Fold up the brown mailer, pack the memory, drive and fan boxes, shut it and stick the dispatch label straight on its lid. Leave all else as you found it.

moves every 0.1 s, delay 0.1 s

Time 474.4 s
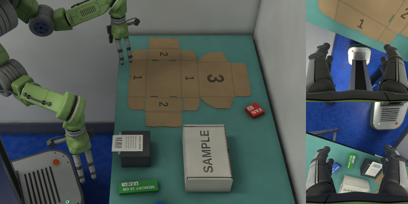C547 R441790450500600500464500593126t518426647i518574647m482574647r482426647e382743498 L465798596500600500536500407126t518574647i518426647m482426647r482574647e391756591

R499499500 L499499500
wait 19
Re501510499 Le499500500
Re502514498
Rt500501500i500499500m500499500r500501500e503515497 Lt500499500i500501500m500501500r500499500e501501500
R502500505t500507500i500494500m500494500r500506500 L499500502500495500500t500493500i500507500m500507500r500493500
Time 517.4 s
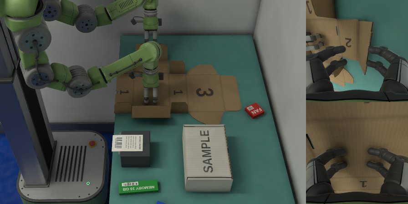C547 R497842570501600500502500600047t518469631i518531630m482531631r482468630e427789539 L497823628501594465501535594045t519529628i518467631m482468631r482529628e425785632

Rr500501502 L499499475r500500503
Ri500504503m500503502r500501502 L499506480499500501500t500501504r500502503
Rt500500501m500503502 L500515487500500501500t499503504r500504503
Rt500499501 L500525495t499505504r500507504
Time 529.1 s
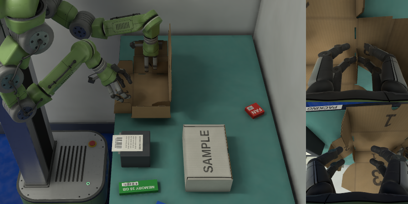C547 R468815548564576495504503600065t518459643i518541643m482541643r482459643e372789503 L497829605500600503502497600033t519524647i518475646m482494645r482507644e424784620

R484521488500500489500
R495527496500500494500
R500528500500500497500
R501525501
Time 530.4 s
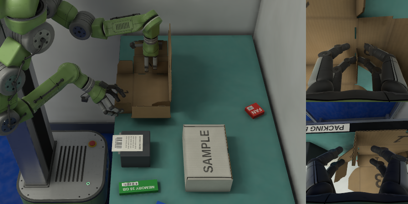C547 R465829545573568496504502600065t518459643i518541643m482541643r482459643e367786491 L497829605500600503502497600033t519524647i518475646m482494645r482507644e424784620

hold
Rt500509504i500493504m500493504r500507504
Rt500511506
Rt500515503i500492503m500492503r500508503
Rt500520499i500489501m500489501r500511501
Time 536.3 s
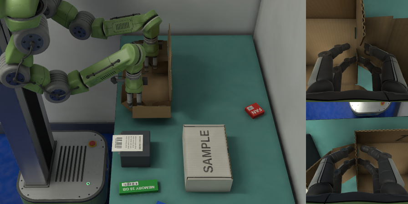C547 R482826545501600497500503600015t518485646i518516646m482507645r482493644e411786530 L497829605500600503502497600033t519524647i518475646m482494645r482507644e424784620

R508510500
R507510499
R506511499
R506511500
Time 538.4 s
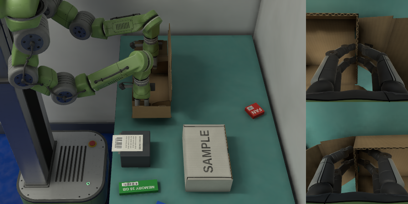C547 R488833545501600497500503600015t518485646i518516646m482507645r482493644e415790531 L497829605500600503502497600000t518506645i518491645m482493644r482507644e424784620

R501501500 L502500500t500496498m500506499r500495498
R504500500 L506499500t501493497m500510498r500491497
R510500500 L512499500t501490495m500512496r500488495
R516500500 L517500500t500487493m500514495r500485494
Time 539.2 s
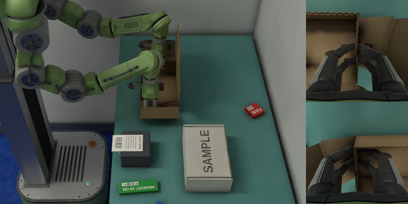C547 R499833545500600497500503600015t518485646i518516646m482507645r482493644e425787532 L509829605500600503502497600000t518503644i518489646m482494645r482507645e434781619

R513500500e512494502 L513500500
R509500500e508495501 L509499500
Re504498501 L504500500
R501502500 L500502500
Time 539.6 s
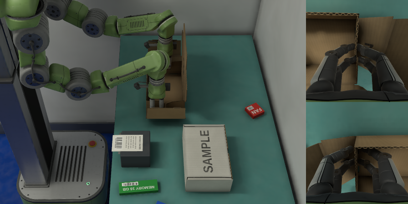C547 R503833545500600497500503600015t518485646i518516646m482507645r482493644e429786533 L513829605500600503502497600000t518503644i518489646m482494645r482507645e438780618

L499501500
hold
hold
R499502505t500486500i500516500m500509501r500485503
R499500510t501479494i500520490m500537502r500463503
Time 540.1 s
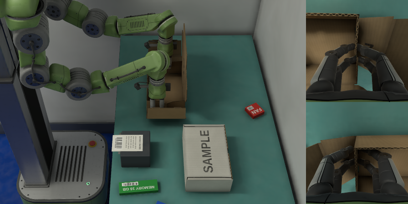C547 R503834545501600497500503600015t518485646i518516646m482507645r482493644e429786533 L513829605500600503502497600000t518503644i518489646m482494645r482507645e438780618

R500492510t501485488i500513484
R501480506t500495488i500508492m500525499r500478499
R504472504500500498500t500505497i500499503m500494493r500507493
R508466502501500496500t500494504i500503501m500502497r500499497
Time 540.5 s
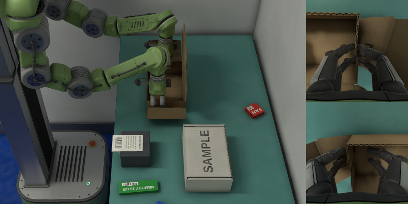C547 R504830549501600497500503600047t519468635i518531634m482540647r482460647e430784534 L513829605500600503502497600000t518503644i518489646m482494645r482507645e438780618

R515457501502500493500t500496500i500499494m500499491r500502491
R519451496502500491500t500496498i500501493
R514458479502500491500t500500496m500499493r500501493
R507470460502501492500t500501497i500501499m500497493r500503493
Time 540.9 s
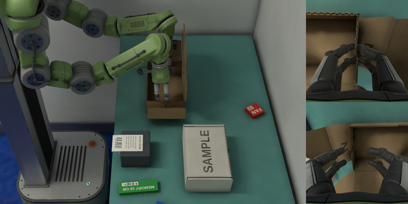C547 R511810548512599499500501600051t518465635i518532631m482536637r482465637e433777533 L513829605500600503502497600000t518503644i518489646m482494645r482507645e438780618

R502484448503501494500t500502497m500496494r500503494
R500493445505500495500t500503497
R499501445508500496500t500507500i500489496m500489497r500510497
R499505448511500496500t500499502i500500499m500501500r500500499
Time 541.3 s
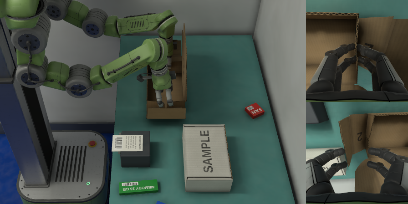C547 R512804527521598506501494600048t518468631i518532631m482531630r482468631e431779525 L513829605500600503502497600000t518503644i518489646m482494645r482507645e438780618

R499512460512501497500t500499499i500502500m500502500r500498500
R499520473512501498500i500505502m500505501
R499528487512500499500
R499531499511500500500
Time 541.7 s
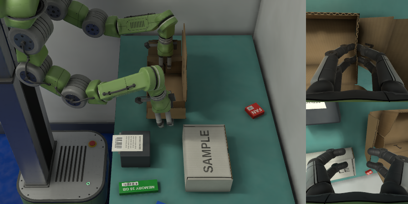C547 R512811512524594523501476597047t518468631i518531630m482532631r482468630e430783518 L513829605500600503502497600000t518503644i518489646m482494645r482507645e438780618

R499525515510500501500
R500516528509499503500
R500506535508498505500
R500500537509496508500
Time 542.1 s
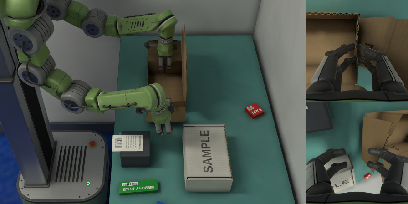C547 R512820519520591537501462592048t518468631i518532631m482532631r482468630e430786518 L513829605500600503502497600000t518503644i518489646m482494645r482507645e438780618

R500500536510496508500
R500504534510496508500
R499507529509497506500
R499508524507497504500
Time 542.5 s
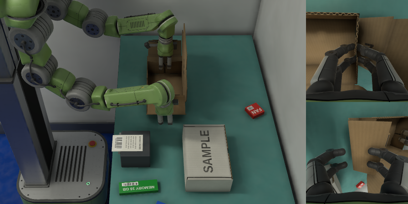C547 R512821534507586550501450586048t518468631i518532631m482532631r482468630e435785520 L513829605500600503502497600000t518503644i518489646m482494645r482507645e438780618

R499508522
R500507522499500499500
R500504522493502496500
R500501521488504493500
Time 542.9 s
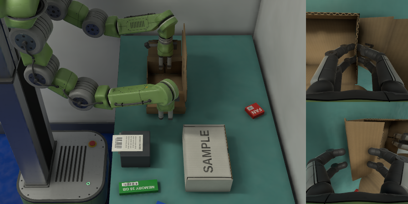C547 R512824544505585552501447585048t518468631i518532630m482532631r482468630e434787523 L513829605500600503502497600000t518503644i518489646m482494645r482507645e438780618

R499500516486505491500
R499501511485504490500
R499502507484504489500
R499503505484503489500
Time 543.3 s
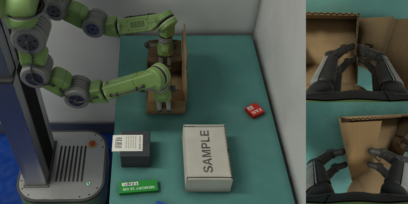C547 R513825549519592533500466594048t518468631i518532630m482532631r482468630e426790528 L513829605500600503502497600000t518503644i518489646m482494645r482507645e438780618

R499505503484503489500
R499506502484502490500
R499506501485502490500
R500505501487501491500i500501500
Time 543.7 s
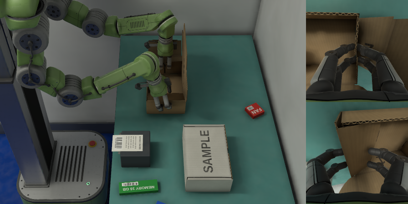C547 R513826550535593511500489599048t518468631i518532630m482532631r482468630e418793531 L513829605500600503502497600000t518503644i518489646m482494645r482507645e438780618

R500504500492501495500
R500502500497500498500
Rt500501500i500500501
hold
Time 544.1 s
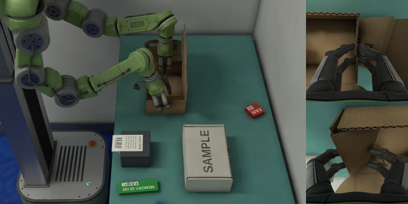C547 R513827549541591502501498600049t518468631i518533630m482532631r482468631e416794531 L513829605500600503502497600000t518503644i518489646m482494645r482507645e438780618

R499501500t500500501m500497500
R498504500499500499500i500499500m500492500
R497507500498500497500m500488500
R498508498498500496500m500488500
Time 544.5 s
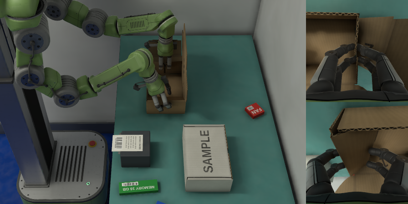C547 R513829549542591501501499600049t518468631i518533631m482527631r482468631e415795531 L513829605500600503502497600000t518503644i518489646m482494645r482507645e438780618

R499507497499500496500i500498500m500497500r500502500
R499507497500500497500t500504499i500493499m500499498r500507499
R500507497500500497500t500505498i500492498m500499497r500507498
R500507496499500496500m500498498
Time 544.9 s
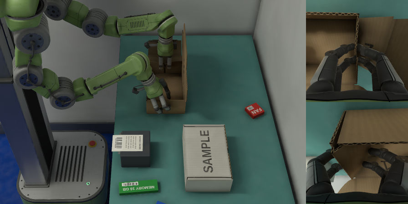C547 R513832549546589500501499600044t518470631i518530630m482520630r482471630e411796530 L513829605500600503502497600000t518503644i518489646m482494645r482507645e438780618

R499506496499500496500t500504499i500493499m500497499r500505499
R499506496500500496500
R499506496500500497500t500503500i500495500m500497500r500504500
R499506496500500498500i500495500
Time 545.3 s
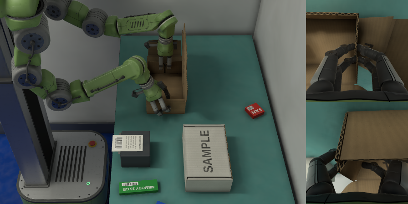C547 R513834547551586500501500600035t518475630i518526629m482518628r482477629e408797529 L513829605500600503502497600000t518503644i518489646m482494645r482507645e438780618

R499506495t500502500i500494500m500497500r500502500
R499506495t500502499i500494499m500496499r500502499
R499506495t500502499i500494498m500495499r500503499
R499508496t500502499i500494498m500495498r500503499
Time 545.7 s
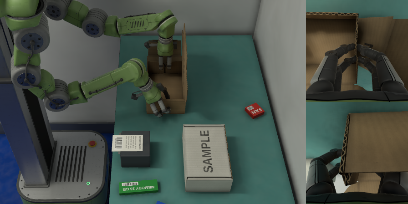C547 R513835546552585500501499600030t518477629i518523629m482517628r482480628e407798529 L513829605500600503502497600000t518503644i518489646m482494645r482507645e438780618

R499510497t500502499i500494498m500494498r500503499
R499511497i500494498m500493498r500503499
R499511497t500502499i500494498m500493498r500503499
R499512497t500506499i500490498m500489497r500507498
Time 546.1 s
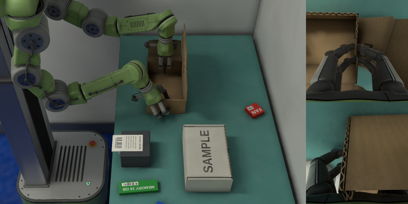C547 R513837546552585500501500600024t518479628i518519627m482515627r482483627e407798529 L513829605500600503502497600000t518503644i518489646m482494645r482507645e438780618

R499514497t500507499i500490498m500488497r500508498
R499514496t500507499i500491498m500488497r500509498
R499515496i500493497m500490496r500509497
Ri500494497m500490495r500509497
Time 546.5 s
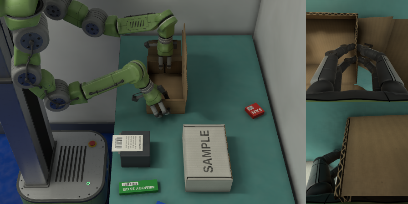C547 R513838546551586498502501600011t518485628i518511627m482510627r482485627e408798529 L513829605501600503502497600000t518503644i518489646m482494645r482507645e438780618

Rt500504498i500494497m500490495r500510496
Rt500505498m500489495
Ri500494496m500489494r500511496
Rt500504498i500495497m500490495r500510496
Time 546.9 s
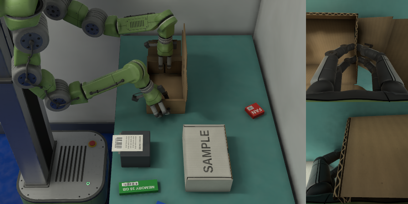C547 R513838546551586497503502600008t518486627i518509626m482509627r482486627e408798529 L513829605501600503502497600000t518503644i518489646m482494645r482507645e438780618

Rt500502499i500498498m500493496r500507498
Rt500501500i500501500m500495498r500504499
R499516497t500499501i500502501m500497499r500503500
R499517497i500502501r500502500
R499519497i500502501m500498500
